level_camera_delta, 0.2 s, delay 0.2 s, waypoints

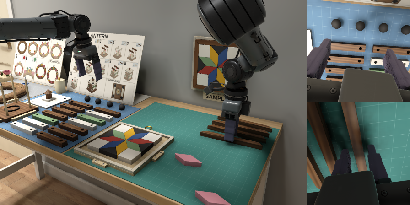R 242 392 754, 0 100 0, -48 0 -87, 32. L -264 279 1077, 10 99 13, 79 0 -62, 94. Base. Camera 1219, 0 35 94, 100 1 0

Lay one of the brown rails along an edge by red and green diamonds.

R500502500500499500476 L500500501 B500500500
